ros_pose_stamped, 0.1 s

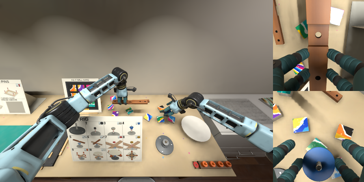R 518 -214 157, 35 35 -87, 71 -70 0, 72, tips 19 -44 131, 19 44 131, -19 34 135, -19 -33 135. L 558 92 203, 0 1 -100, -100 1 0, 23, tips 19 19 130, 19 -20 131, -19 -20 130, -19 19 130. Base. Head 0 43. Camera 137 -1 697, 73 0 -68, 0 -100 0
right_pose: {position: {x: 0.5184, y: -0.2137, z: 0.1568}, orientation: {x: -0.891, y: -0.372, z: -0.239, w: 0.099}}
right_gripper: {position: 0.0715}
right_thumb: {thumb_x: 0.0186, thumb_y: -0.0438, thumb_z: 0.1312}
right_index: {index_x: 0.0186, index_y: 0.0439, index_z: 0.1311}
right_middle: {middle_x: -0.0186, middle_y: 0.0336, middle_z: 0.1347}
right_ring: {ring_x: -0.0186, ring_y: -0.0332, ring_z: 0.1349}
left_pose: {position: {x: 0.5582, y: 0.0922, z: 0.2025}, orientation: {x: -0.704, y: 0.710, z: 0.003, w: 0.002}}
left_gripper: {position: 0.0232}
left_thumb: {thumb_x: 0.0186, thumb_y: 0.0190, thumb_z: 0.1299}
left_index: {index_x: 0.0186, index_y: -0.0204, index_z: 0.1305}
left_middle: {middle_x: -0.0186, middle_y: -0.0204, middle_z: 0.1305}
left_ring: {ring_x: -0.0186, ring_y: 0.0191, ring_z: 0.1303}
base: {forward: 0.0000, left: 0.0000, turn_left: 0.000}
head: {pan: 0.001, tilt: 0.750}

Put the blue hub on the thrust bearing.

right_pose: {position: {x: 0.5186, y: -0.2139, z: 0.1567}, orientation: {x: -0.891, y: -0.372, z: -0.239, w: 0.099}}
right_gripper: {position: 0.0713}
right_thumb: {thumb_x: 0.0186, thumb_y: -0.0437, thumb_z: 0.1312}
right_middle: {middle_x: -0.0186, middle_y: 0.0240, middle_z: 0.1338}
right_ring: {ring_x: -0.0186, ring_y: -0.0238, ring_z: 0.1343}
left_pose: {position: {x: 0.5584, y: 0.0919, z: 0.2026}, orientation: {x: -0.704, y: 0.710, z: 0.003, w: 0.001}}
left_gripper: {position: 0.0084}
left_thumb: {thumb_x: 0.0186, thumb_y: -0.0039, thumb_z: 0.1191}
left_index: {index_x: 0.0186, index_y: 0.0166, index_z: 0.1095}
left_middle: {middle_x: -0.0186, middle_y: 0.0166, middle_z: 0.1095}
left_ring: {ring_x: -0.0186, ring_y: -0.0159, ring_z: 0.1109}
base: {forward: -0.0165, left: -0.0551, turn_left: -0.001}
